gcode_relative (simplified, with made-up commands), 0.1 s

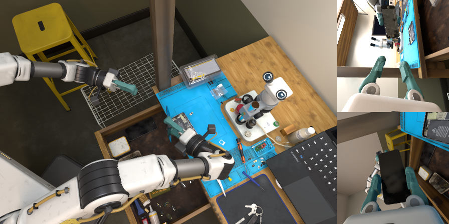R 501 -345 116, 23 92 -32, -9 -31 -95, 53. L 552 -162 106, 19 -98 -5, 18 8 -98, 32. Camera 311 -432 799, 31 16 -94, 50 -87 1

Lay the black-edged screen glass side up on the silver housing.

T1 G91 G1 X-10.6 Y-19.6 Z-3.3 A-1.5 B-1.9 C1.0 S44.9
T2 G91 G1 X-0.6 Y-12.3 Z-3.8 A3.3 B-5.0 C0.8 S32.0
